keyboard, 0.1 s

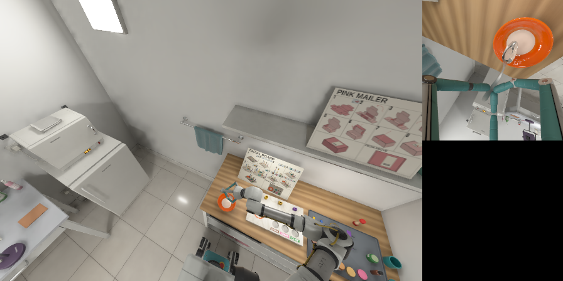R 81 1030 417, -58 73 36, -54 -1 -84, 7, tips 0 -12 166, 5 6 166, -6 7 166. Base. Camera 1163, 0 74 67, 100 0 0

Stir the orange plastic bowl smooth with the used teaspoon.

> d13 f15 w6 k3 e1 l5 x7
